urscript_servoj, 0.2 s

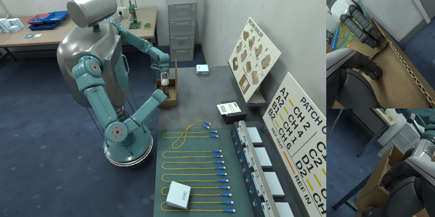R joints 35 45 -49 116 80 -61 -45, 358 -96 833, 0 16 -99, -2 99 16, 35, tips 16 24 124, 21 73 125, 4 75 125. L joints 45 31 -61 110 59 -64 -25, 398 33 816, 7 0 -100, -9 100 -1, 80, tips 15 1 124, 21 -94 125, 4 -94 125. Torso joints 292. Base. Camera 456 -878 1621, -7 68 -73, 100 2 -7
servoj([0.6105, 0.7879, -0.8626, 2.0254, 1.3967, -1.0607, -0.7789]) # right
rq_move(162) # right
set_thumb([0.016, 0.024, 0.124]) # right
set_index([0.021, 0.073, 0.125]) # right
set_middle([0.004, 0.075, 0.125]) # right
servoj([0.7838, 0.5446, -1.0572, 1.9127, 1.0284, -1.1096, -0.4415]) # left
rq_move(42) # left
set_thumb([0.015, 0.001, 0.124]) # left
set_index([0.021, -0.094, 0.125]) # left
set_middle([0.004, -0.094, 0.125]) # left
set_torso([0.292])
set_base([0.000, 0.000, 0.0000])

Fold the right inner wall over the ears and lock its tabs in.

servoj([0.6032, 0.7956, -0.8561, 2.0204, 1.4088, -1.0522, -0.8001]) # right
rq_move(175) # right
set_thumb([0.016, 0.027, 0.124]) # right
set_index([0.021, 0.069, 0.125]) # right
set_middle([0.004, 0.072, 0.125]) # right
servoj([0.7763, 0.5438, -1.0640, 1.8984, 1.0235, -1.1028, -0.4510]) # left
rq_move(48) # left
set_thumb([0.016, -0.001, 0.124]) # left
set_index([0.021, -0.092, 0.126]) # left
set_middle([0.004, -0.093, 0.125]) # left
set_base([0.000, 0.000, 0.0001])
